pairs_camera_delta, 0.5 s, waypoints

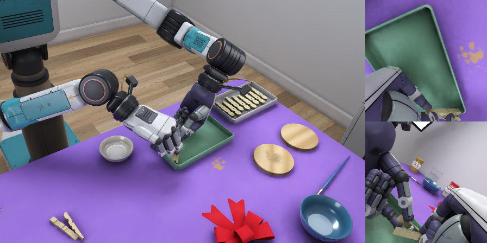R -24 68 773, 30 76 57, 85 5 -52, 0, tips 21 44 80, 17 55 121, 6 36 87, -9 32 78, -20 32 71. L -4 36 798, -58 69 -43, 8 -48 -87, 0, tips 17 -43 122, 16 -60 122, 7 -33 70, -8 -28 64, -17 -31 56. Camera 1357, 9 -75 -66

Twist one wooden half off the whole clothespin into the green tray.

R: position x=-5 y=+14 z=+13 rotation rx=+0.4 ry=-0.8 rz=+1.3 thumb thumb_x=+0 thumb_y=+0 thumb_z=+0 index index_x=+2 index_y=-13 index_z=-4 middle middle_x=+0 middle_y=+0 middle_z=+0 ring ring_x=+0 ring_y=+0 ring_z=+0 little little_x=+0 little_y=+0 little_z=+0 | L: position x=+2 y=-2 z=-2 grip=+1 thumb thumb_x=+2 thumb_y=-29 thumb_z=-16 index index_x=+7 index_y=+35 index_z=-17 middle middle_x=+0 middle_y=+0 middle_z=+0 ring ring_x=+0 ring_y=+0 ring_z=-1 little little_x=+1 little_y=+0 little_z=+1
